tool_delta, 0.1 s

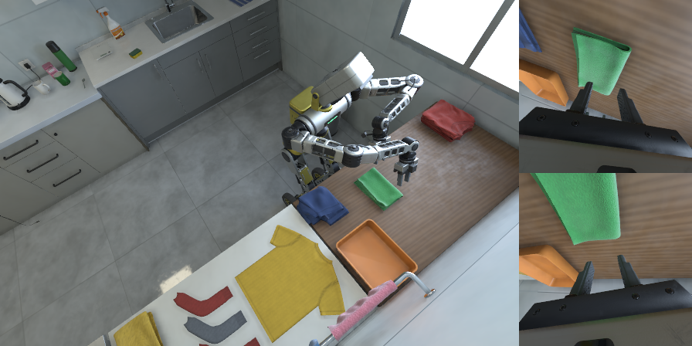R 564 1204 602, 5 89 -45, 84 21 50, 43. L 482 1206 740, 9 85 -51, 84 21 50, 46. Base. Camera 1345, -12 86 50, 99 14 0

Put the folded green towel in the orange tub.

R500500500 L500500500
